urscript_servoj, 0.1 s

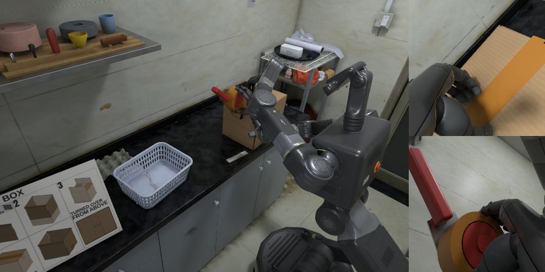R joints 61 13 -71 106 -68 -75 89, 571 22 295, 100 7 -1, 2 -15 99, 96, tips 15 -10 123, 21 105 123, 4 106 126, -12 104 122, -28 100 105. L joints 117 -13 -90 52 75 -76 57, 594 -178 248, 0 -1 -100, -98 20 0, 48, tips 14 -15 124, 20 -77 125, 4 -79 125, -12 -79 122, -28 -80 109. Torso joints 183. Base. Camera -160 933 934, 58 -56 -60, -69 -73 2
servoj([1.0714, 0.2195, -1.2317, 1.8581, -1.1859, -1.3173, 1.5609]) # right
rq_move(0) # right
set_thumb([0.015, -0.010, 0.123]) # right
set_index([0.021, 0.105, 0.123]) # right
set_middle([0.004, 0.106, 0.126]) # right
set_ring([-0.012, 0.104, 0.122]) # right
set_little([-0.028, 0.100, 0.105]) # right
servoj([2.0348, -0.2348, -1.5631, 0.9119, 1.3061, -1.3235, 0.9985]) # left
rq_move(128) # left
set_thumb([0.014, -0.015, 0.124]) # left
set_index([0.020, -0.077, 0.125]) # left
set_middle([0.004, -0.079, 0.125]) # left
set_ring([-0.012, -0.079, 0.122]) # left
set_little([-0.028, -0.080, 0.109]) # left
set_torso([0.183])
set_base([0.000, 0.000, 0.0000])

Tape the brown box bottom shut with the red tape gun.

servoj([1.0530, 0.2211, -1.1985, 1.8737, -1.1871, -1.3417, 1.6118]) # right
rq_move(28) # right
set_thumb([0.011, 0.025, 0.124]) # right
set_index([0.020, 0.083, 0.127]) # right
set_middle([0.005, 0.085, 0.127]) # right
set_ring([-0.011, 0.094, 0.124]) # right
set_little([-0.027, 0.100, 0.104]) # right
servoj([2.0294, -0.2333, -1.5685, 0.9180, 1.3041, -1.3230, 1.0019]) # left
rq_move(125) # left
set_thumb([0.013, -0.013, 0.124]) # left
set_index([0.020, -0.078, 0.126]) # left
set_middle([0.004, -0.078, 0.126]) # left
set_little([-0.027, -0.081, 0.109]) # left
set_base([0.000, 0.000, -0.0001])
